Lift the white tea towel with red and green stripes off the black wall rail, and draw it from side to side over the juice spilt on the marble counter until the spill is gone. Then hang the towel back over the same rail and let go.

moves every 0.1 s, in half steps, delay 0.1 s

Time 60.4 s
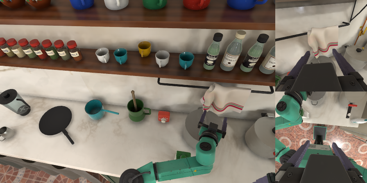C552 R580646268500600500598500481080e633621232 L574686350545534582588500452080e478680278

hold
hold
hold
hold
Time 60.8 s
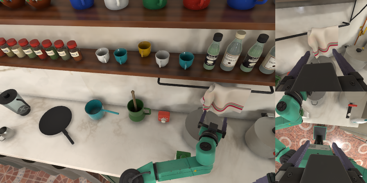C552 R580646268500600500598500481080e633621232 L574686350545534582588500452080e478680278

hold
hold
hold
hold
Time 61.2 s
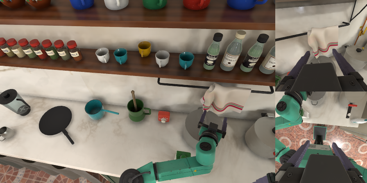C552 R580646268500600500598500481080e633621232 L574686350545534582588500452080e478680278

hold
hold
hold
hold
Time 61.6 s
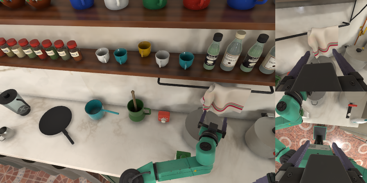C552 R580646268500600500598500481080e633621232 L574686350545534582588500452080e478680278

done
